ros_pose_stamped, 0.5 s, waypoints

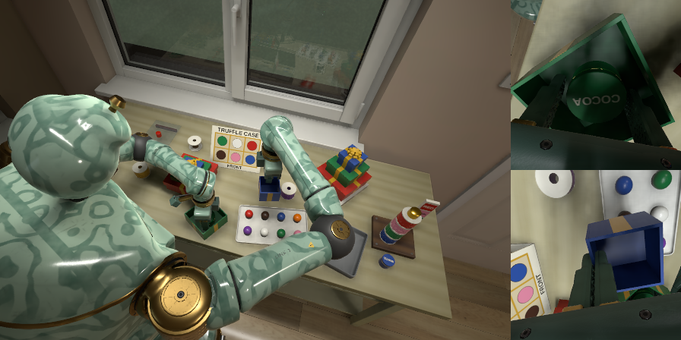R 526 -144 164, 0 1 -100, -79 -61 0, 1. L 349 -27 26, 0 0 -100, 81 58 0, 65. Base. Camera 78 -370 853, 52 32 -79, 59 -81 6
right_pose: {position: {x: 0.5261, y: -0.1438, z: 0.1639}, orientation: {x: -0.898, y: 0.440, z: 0.003, w: 0.004}}
right_gripper: {position: 0.0013}
left_pose: {position: {x: 0.3495, y: -0.0266, z: 0.0259}, orientation: {x: -0.458, y: -0.889, z: 0.001, w: 0.001}}
left_gripper: {position: 0.0645}
base: {forward: 0.0000, left: 0.0000, turn_left: 0.000}

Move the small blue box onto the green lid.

right_pose: {position: {x: 0.5261, y: -0.1438, z: 0.1643}, orientation: {x: -0.898, y: 0.440, z: 0.003, w: 0.004}}
right_gripper: {position: 0.0000}
left_pose: {position: {x: 0.3504, y: -0.0267, z: 0.0572}, orientation: {x: -0.453, y: -0.891, z: 0.003, w: 0.001}}
left_gripper: {position: 0.0635}
base: {forward: -0.0001, left: 0.0002, turn_left: 0.000}
